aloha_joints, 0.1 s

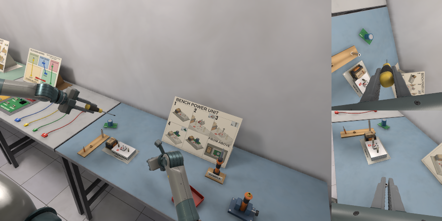R joints 36 42 -28 114 -112 75 -11, 636 -181 106, 40 58 -71, 82 -57 0, 8. L joints 114 57 -117 117 -118 36 147, 701 224 259, 68 -39 -62, 62 -16 77, 29. Torso joints 730. Base. Camera -15 -508 938, 76 31 -58, 41 -91 5
[1.981, 0.997, -2.035, 2.047, -2.060, 0.622, 2.573, 0.22, 0.625, 0.734, -0.496, 1.988, -1.947, 1.301, -0.200, 0.06, 0.730, 0.000, 0.000, 0.000]

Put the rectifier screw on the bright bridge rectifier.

[1.981, 0.999, -2.034, 2.048, -2.062, 0.621, 2.573, 0.14, 0.742, 0.590, -0.595, 1.854, -1.903, 1.333, -0.335, 0.00, 0.730, 0.000, 0.000, 0.000]
